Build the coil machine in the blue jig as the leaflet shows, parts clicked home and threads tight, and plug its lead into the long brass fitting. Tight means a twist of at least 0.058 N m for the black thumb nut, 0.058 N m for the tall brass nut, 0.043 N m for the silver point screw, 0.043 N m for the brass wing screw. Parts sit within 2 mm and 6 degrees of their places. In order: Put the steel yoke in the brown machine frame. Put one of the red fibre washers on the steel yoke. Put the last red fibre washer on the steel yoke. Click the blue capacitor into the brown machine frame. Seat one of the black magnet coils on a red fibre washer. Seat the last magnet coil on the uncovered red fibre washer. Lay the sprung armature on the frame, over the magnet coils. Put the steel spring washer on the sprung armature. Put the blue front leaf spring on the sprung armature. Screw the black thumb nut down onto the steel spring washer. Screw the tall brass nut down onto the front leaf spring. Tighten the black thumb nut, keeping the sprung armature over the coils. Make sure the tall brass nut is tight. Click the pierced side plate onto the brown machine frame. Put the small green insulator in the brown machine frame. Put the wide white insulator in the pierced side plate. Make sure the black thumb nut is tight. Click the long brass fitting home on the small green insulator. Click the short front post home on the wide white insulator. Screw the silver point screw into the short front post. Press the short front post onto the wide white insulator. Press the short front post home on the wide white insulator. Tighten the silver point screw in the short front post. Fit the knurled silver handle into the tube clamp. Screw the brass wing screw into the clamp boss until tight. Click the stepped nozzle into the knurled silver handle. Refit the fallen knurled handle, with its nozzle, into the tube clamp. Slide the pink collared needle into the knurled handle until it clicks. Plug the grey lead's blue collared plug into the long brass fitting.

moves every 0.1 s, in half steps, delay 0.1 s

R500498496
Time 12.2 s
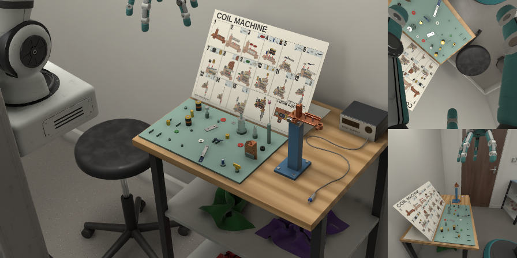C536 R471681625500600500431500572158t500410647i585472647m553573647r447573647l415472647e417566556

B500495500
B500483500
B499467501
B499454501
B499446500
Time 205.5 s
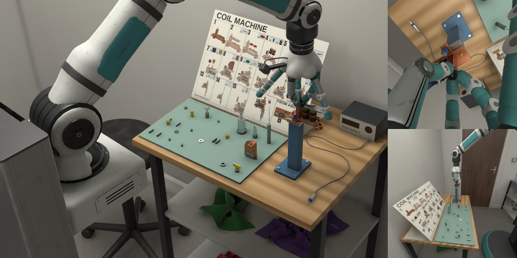C536 R556733592500600500572500569008t500489646i600467640m508509645r494511646l403468641e481621543

R500496498500524500500
Rm484482483r512477482l499500499
Rr511477482l499500499
Rt500523484m487485487r510481486l501500500
Rt500509495m495494496r504492496l501500501
Rt500499500m501500500r500501500
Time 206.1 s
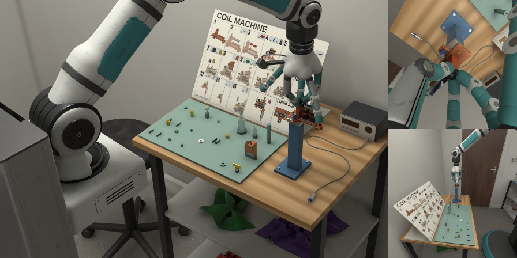C536 R556733592500600500579500561008t500489646i600467640m508509646r495512646l404469642e481621543

hold
Rt500500499m500500499r500501499
Rt500500499m500500499r500501500
Rt500499499m501502499r498502500
R498498498t500499499
Rt500499499r499501500
hold
R498500498500496500500t500498501i506498495m500501501r499500500l492498494
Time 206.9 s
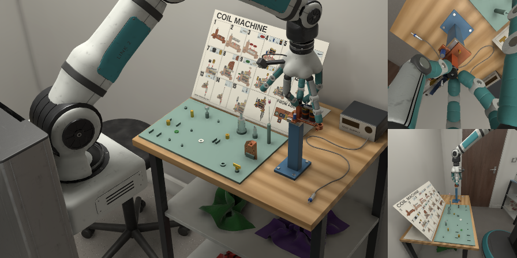C536 R556733592500600500579500561015t500485645i600467640m510512645r493514646l404469643e481621543

R498498498500466500500r498500500l491497494
R500498498500430500500t500498501i507498494m500501501r498500501
R500498498500410500500i508497493l489496491
R500498498500406500500i507498494l493498494
R498498498500406500500m500501500r499499500l494498494
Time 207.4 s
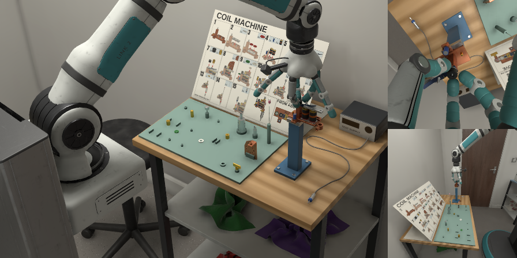C536 R556733592500600500538500592018t500483646i609464633m510513646r491515647l393465634e481621543

R498498498500410500500l496499496
R498498498500440500500i502500499
R500498498500476500500
hold
hold
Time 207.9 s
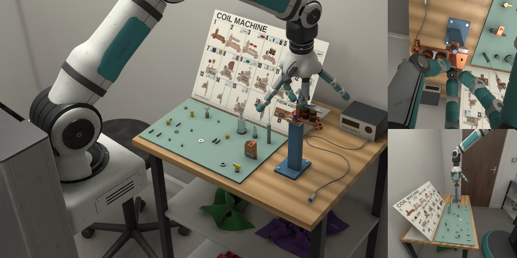C536 R556733592500600500486500599019t500483646i613464630m510514646r490514647l388464629e481621543

Rt500501500m499500500r501499500
Rt500505500m497497500r503496500
hold
Rt500505500m498496500r504496500
Rt500500499m497496500r504495500
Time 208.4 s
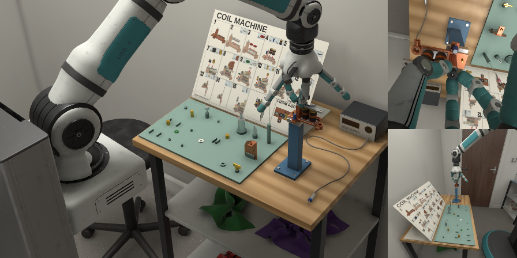C536 R556733592500600500486500599012t500487647i611464631m508512647r492511647l388463629e481621543

Rt500500499m497496500r501499499
Rt500506496m498496497r504495496
Rt500519490i499500501m492489491r510487490l504501504
Rt500528481i496501504m487483484r515480483l506502505
Rt500524485i493502506m489485488r513482486l506502505
R500498498502504500500t500525482i493502506m488483486r515480483l506502505
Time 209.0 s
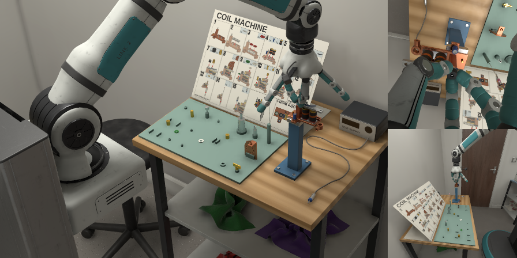C536 R556733592500600499487501599008t500488646i610464632m507510646r492510647l390464632e481621543

R500498498502534500500t500527480i493502505m487481484r517479481l506502505
R500498498502570500500t500528479i495502504m486480483r518478480l506502504
R500498498500590500500l506502504
R498496498500594500500i496501503m484481482l506502504
R498496498500594500500i498500501l507502504
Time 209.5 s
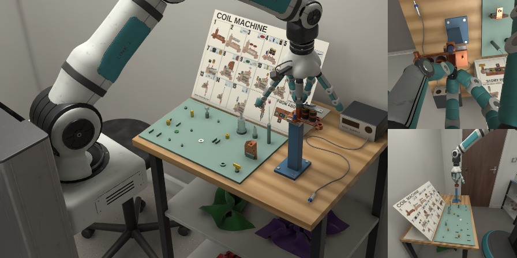C536 R556733592500600500529500596007t500489646i602467639m508508646r494509646l400467639e481621543

R498498498500590500500
R498498498500558500500m483482482l506502503
R498496498500522500500r514476480l506502503
hold
hold
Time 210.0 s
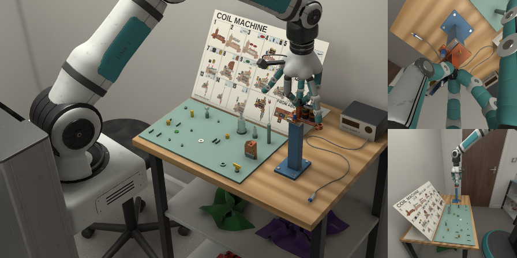C536 R556733592500600500579500561007t500489646i596469643m509508646r495511647l409470644e481621543

Rm481483482r513475480
hold
hold
R498494498
Rr512474480
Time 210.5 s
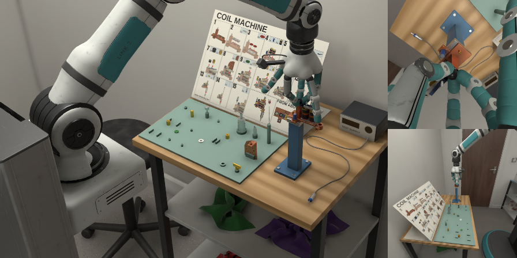C536 R556733592500600500579500562007t500489646i596469643m508509646r495511647l411471645e481621543

hold
hold
Rt500516490i502499499m490490491r507484490
Rt500502499i501500500m499499499r501498499
Rt500499500m501500500r500501500
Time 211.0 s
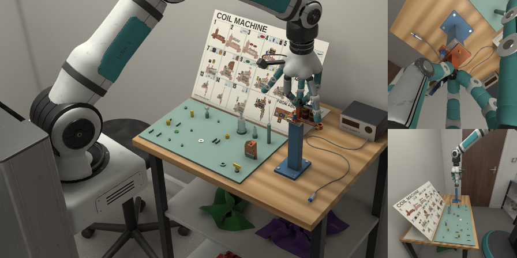C536 R556733592500600500579500562008t500489646i596468642m508509646r494511647l411471645e481621543

hold
Rt500499499m500500499r500500499
Rm500500499r500501499
Rt500497499i503499498m501503499r498503499l497499499
Rt500497500r498503499
Rt500498500m501502500
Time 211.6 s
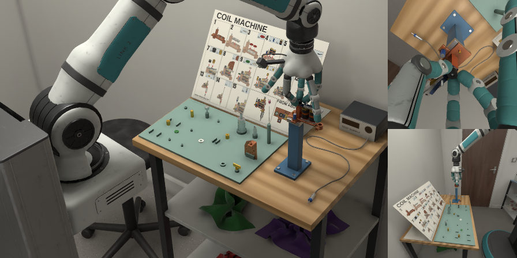C536 R556733592500600499579500562016t500485646i595469643m510512645r492514647l408470644e481621543

Rt500499501i506498496m500501501r499501500l489497493
R500498498502484500500t500499501i511496492r499499500l485495490
R500498498502448500500i509497493l485495489
R498498498500418500500i511496491m500501500r499499500l489496491
R498498498500406500500i508497493l493498494
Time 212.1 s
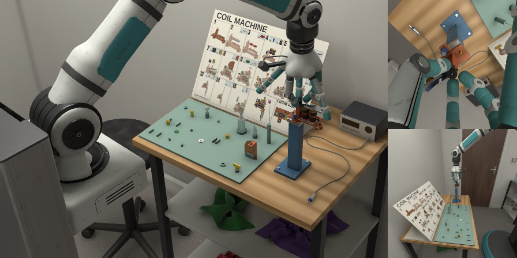C536 R556733592500600500554500584018t500483647i605466636m510513646r490514646l393465633e481621543

R498498498500406500500i507498493l495499496
R500498498500406500500i504499496
R500498498500424500500
R498498498500460500500
hold
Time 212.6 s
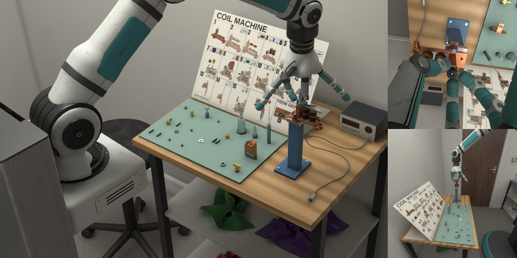C536 R556733592500600500487500599019t500483647i612463629m510514646r490514646l388464629e481621543

hold
R500498498
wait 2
R500500498
R500502498
hold
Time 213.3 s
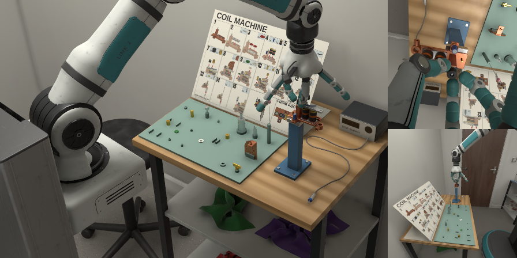C536 R556733592500600500487500599019t500483647i612463629m510514646r490514646l388464629e481621543

R500498496
hold
Rt500501500r500499500
Rt500505500m498497500r502496500
hold
Rt500505500m497496500r503496500
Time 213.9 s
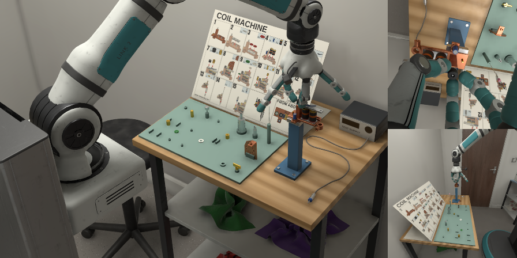C536 R556733592500600500487500599015t500486647i612463629m510513646r491513647l388464629e481621543

Rt500504500m497496500r503496500
Rt500500499m499498500r500500499
Rt500511493i498501502m495493495r506492494l502500502
Rt500522485i496502504m489485488r512484487l505501505
R500498498500504500500t500526481i494502505m487482484r514481484l506502505
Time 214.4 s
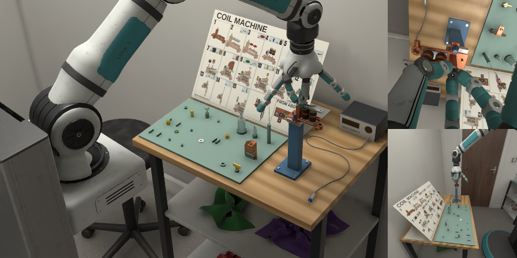C536 R556733592500600500487500599009t500488646i611464631m507510646r492510646l389464631e481621543

R500498500500534498500t500528479i494502505m486481483r516480483l506502505
R500498500502570498500t500528478i494502505m486480483r517479482l506502505
R500496498502590500500i494502505r516480483l506502505
R500496498500594500500i494502504m484483483r514480483l506502504
R498496498500594500500t500527479i494502504m482483483l505502504
